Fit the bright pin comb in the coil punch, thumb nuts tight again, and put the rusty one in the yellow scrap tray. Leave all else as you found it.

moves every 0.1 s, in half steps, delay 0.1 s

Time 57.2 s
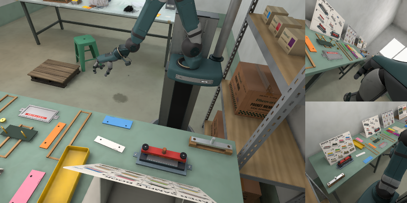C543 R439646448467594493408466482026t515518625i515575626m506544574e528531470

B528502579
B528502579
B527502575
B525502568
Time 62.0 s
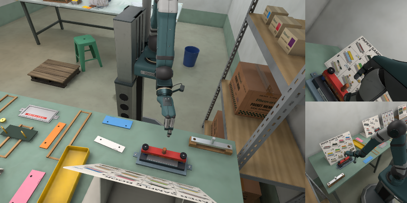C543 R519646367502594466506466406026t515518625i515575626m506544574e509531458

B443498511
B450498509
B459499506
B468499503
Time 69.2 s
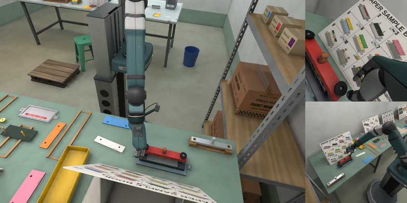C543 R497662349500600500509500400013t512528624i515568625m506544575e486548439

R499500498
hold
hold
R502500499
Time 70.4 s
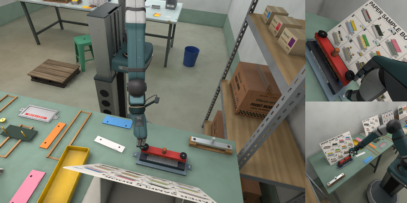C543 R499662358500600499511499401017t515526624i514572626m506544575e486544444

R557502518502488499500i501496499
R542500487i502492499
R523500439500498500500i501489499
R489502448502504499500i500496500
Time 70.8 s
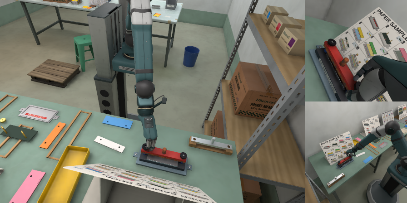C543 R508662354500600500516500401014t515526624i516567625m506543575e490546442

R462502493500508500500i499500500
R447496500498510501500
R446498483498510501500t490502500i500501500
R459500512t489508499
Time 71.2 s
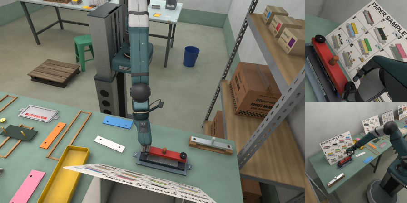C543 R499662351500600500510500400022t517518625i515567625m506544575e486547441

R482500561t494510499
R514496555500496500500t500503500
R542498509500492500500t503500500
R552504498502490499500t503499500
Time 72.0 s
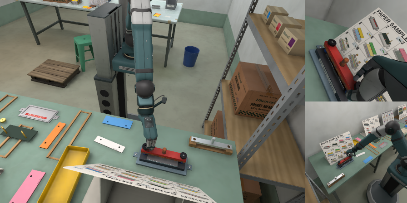C543 R508662354500600500516500401014t515526624i515567625m506543575e490546442

R461502492500508500500i499500500
R447496500497510499500i500502500
R446498483500510500500t490502499
R459500512500506500500t489508498
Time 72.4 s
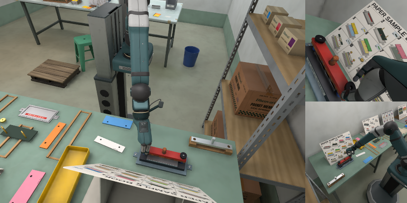C543 R498662350500600500509500400019t515522625i515568625m506544575e486547441

R482500561t494511498
R514496555498496501500t500503500
R540498510500492500500t502500500
R552504498502490499500t503498501
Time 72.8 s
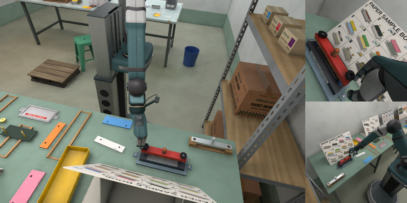C543 R499662358500600499511499401015t513527624i514572626m506544575e486544445

R557502518502488499500i501496500
R543498489i502492499
R523500439500498500500i501489499
R488504446500504500500i500496500
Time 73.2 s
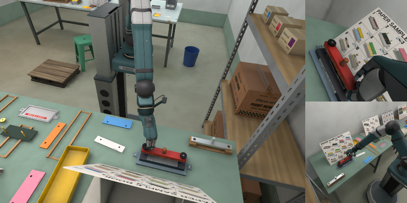C543 R508662354500600500516500401015t515525625i516567625m506543575e490546442

R461502492500508500500i499500500
R447494500500510500500i500502500
R447498485500510500500t490502499
R459502512t489508498i500501500
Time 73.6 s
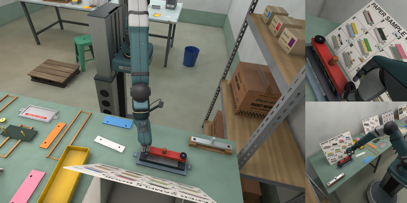C543 R499662351500600501509501400023t517518625i515567625m506544575e486547441

R482500561t494511498
R513496553498496501500t500503500
R540498510498492501500
R551504501500490500500t503498501
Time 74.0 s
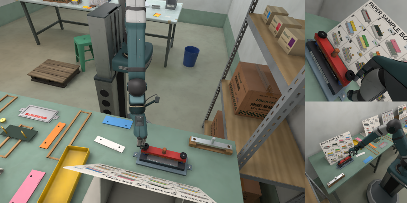C543 R499662358500600499511499401016t513527624i514572626m506544575e486544445

R555502519503488501500t502499500
R541500488i501492499
R520500438i501490499
R488504446502504499500i500497500
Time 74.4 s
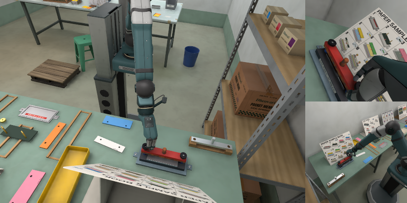C543 R508662351500600501516501401014t517525624i515566625m506543575e490546442

R461502492500508500500t500496500i500504500
R447496500497510499500
R447498480497510499500t489496500i500504500
R464502493500506500500t488503499
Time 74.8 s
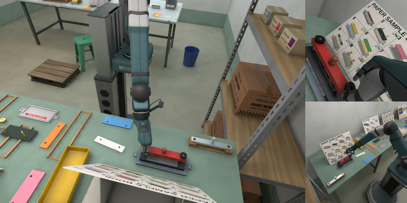C543 R498662350500600500509500400024t515518625i515571625m506544575e486547441

R489500525t493506499
R518496538498496501500t499503500
R534498522498492501500t503501500
R528502503
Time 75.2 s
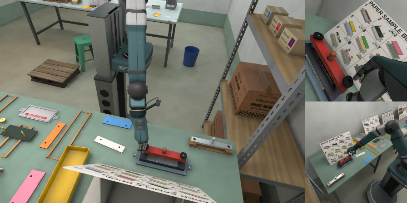C543 R502662355500600500512500401020t514522624i516571625m506544575e487545443

R513502499
hold
hold
hold
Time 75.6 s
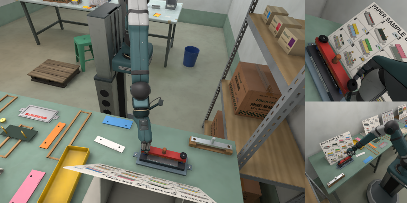C543 R502662355500600500513500401020t515522624i516571625m506544575e487545443

hold
Rt500504500i499495500
hold
Rt500504500i500495500
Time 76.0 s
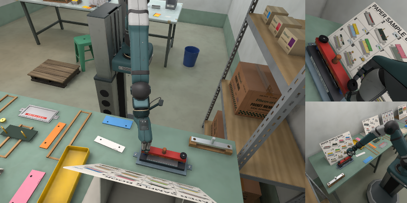C543 R502662355500600500513500401016t515525624i515568626m506543575e487545443

Rt500504500i500494500
Ri500499500
Ri501496499m500500499
Rt501506498i502492497m500500497
Rt501509498i502489497
Rm500500497
Rt501510498i501489497m500500497
R503498501m500500497
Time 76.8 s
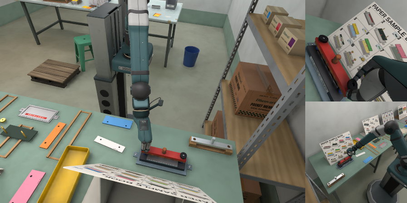C543 R502662355500600500513500401012t515527624i515565625m506544571e487545443

R503496501m500500497
R501492502i502488497m500500497
R500488500500500500500m500500497
R500484500m500500497
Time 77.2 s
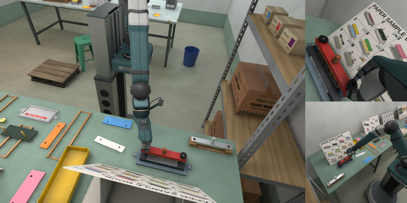C543 R502661355500600500513500401012t515527624i515565625m507544567e487544444

R501476502m500500497
R501480502
R500490500t501511497m500501498
hold
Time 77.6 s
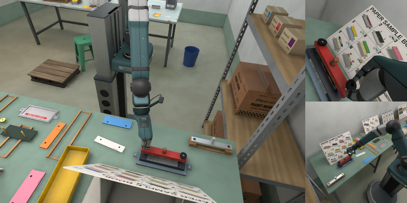C543 R502658355500600500513500401012t515527624i516564625m507544564e487543445

hold
hold
hold
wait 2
R498500501
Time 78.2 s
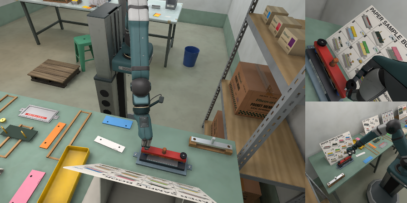C543 R502658355500600500513500401012t515527624i516564625m507545563e487543446

hold
hold
hold
R510500522500498500500
R519500546500494500500
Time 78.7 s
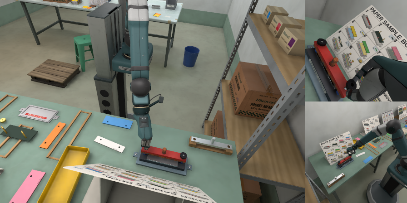C543 R503658357500600500513500401012t515527624i516564625m507545563e487542446

R527500569500492500500
R533508577500490500500
R533532573500490500500
R528558560502492499500
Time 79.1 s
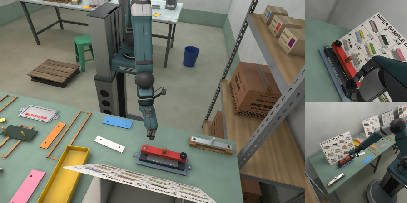C543 R509660371500600499520499402012t515527624i516564625m507545563e489538452

R519576542
R513578523502496499500
R508564512
R503544507
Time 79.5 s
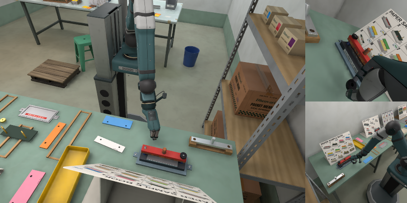C543 R511676377500600500522500403012t515527624i516564625m507545563e493545444

R502530504
R501524502t502508498i501492498
R500514500t500503499i500497499
Rt500499500i500501500
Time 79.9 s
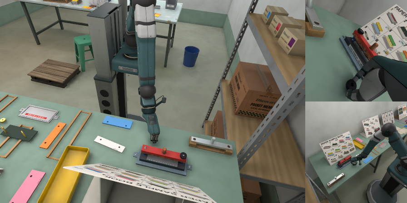C543 R512681378500600500522500403014t515526624i515565625m507545563e494548441

Rt499497500i500503500
R500500500t500495500i501505500
Rt500495500i500507500m500499505
Rt500497500i500505500m500498507
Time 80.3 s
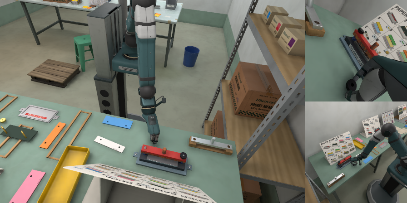C543 R512681378500600500522500403020t515522624i516570625m507544564e494548441

Rt500499500m500498507
Rm500500506
hold
Rm500501503
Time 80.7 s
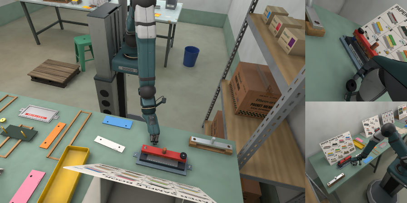C543 R512681378500600500522500403022t515521624i516573625m507543573e494548441

hold
hold
R500474500
R502446499
R506420493
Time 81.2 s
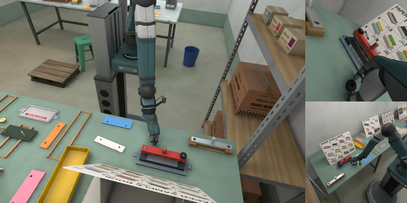C543 R512677378500600500522500403022t515521624i516573625m507544574e493544445

R514410483500498500500t500504500i499495500
R530416460500496500500
R544434442500494500500t500501500i500499500
R556462426500492500500t500504499i501496499m500500499
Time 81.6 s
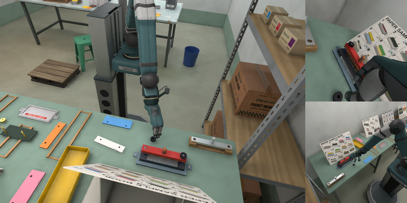C543 R517659370500600500525500403017t515524624i515569625m507544574e492539452

R564482418500492500500t500502500i500499500m499500500
R566496415500492500500t500502500i500496500
R564500420500492500500t501506499i501492498m500500497
R552510436t500498500i499500500m500500501
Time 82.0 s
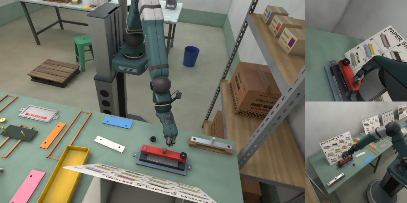C543 R529657355500600501530501405014t515526624i515566625m506543574e498547443

R536520455497496499500t500498501i500503501m500500501
R518530476i499505501
R506532493
R499522507
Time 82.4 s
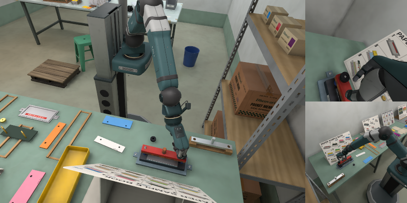C543 R535661347500600500532501405015t515525625i515567625m506543574e501553438

R500508513
R517500518500496500500
R537500518500492500500
R549502520500492500500
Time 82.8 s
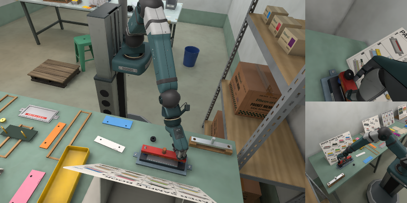C543 R537663349500600500534500406017t515525625i514571626m506544574e502553438

R557502518500490500500i502493499
R553502491i503486499
R534500458i502485499
R499500450502504499500i500496500
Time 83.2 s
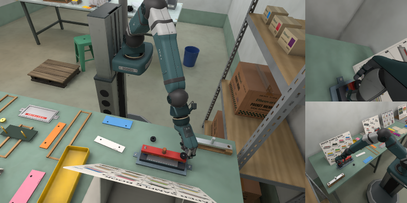C543 R546663349500600500538500408015t515525625i516567625m506543574e506556436

R470500468500508500500i500501500
R453498480498508501500i500503500
R445500486498508501500t493505499i499502500
R452500511500506500500t489511498
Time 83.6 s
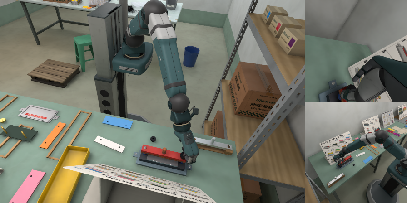C543 R539663343500600500533500406025t522515626i516567625m506544574e503557434

R469500543t492515498
R500498548498496501500t491515497i500501500
R531498534498492501500t495508498
R549500521500490500500t500499500
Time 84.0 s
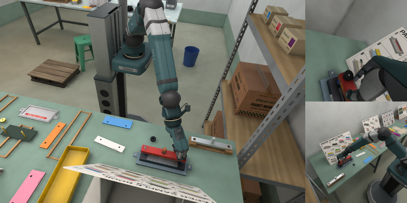C543 R536663349500600500533500406012t514530623i514570626m506544574e502553438

R557502518501490502500t502496501
R554502493501492502500t502496501i502488498
R536500459i502486498
R500500452502504499500i500496500
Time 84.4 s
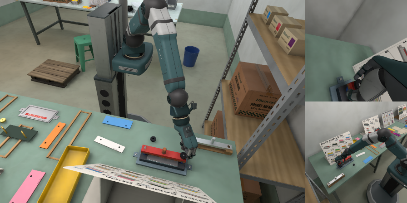C543 R546663349500600500538500408014t515527624i515568625m506543574e506556436

R467502467500508500500i500500501
R451498479497510499500
R447500485498508501500t494503500i500501500
R452500511500506500500t492509499
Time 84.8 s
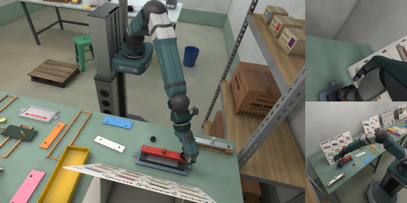C543 R539663342500600500533500406023t519517625i515567626m506543574e503557435

R468500545500502500500t493512499
R501498555498496501500t495505499
R532498536500492500500t497501500
R549502520500490500500t501498500
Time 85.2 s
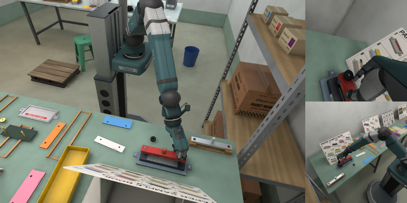C543 R536662350500600499533499406013t513528624i514570626m506544574e502552439

R560502516501490502500
R557502494501492502500t502498500i503488498
R536500459i502486498
R499502450502504499500i500496499
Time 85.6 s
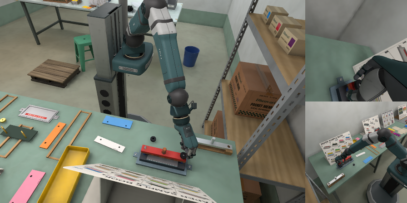C543 R546663349500600500539500408015t515526624i516568625m506543574e506556437

R469500466500508500500i499501500
R451496480498510501500t497501500i499502501
R444500484498508501500t494503500
R448500517500506500500t493509499
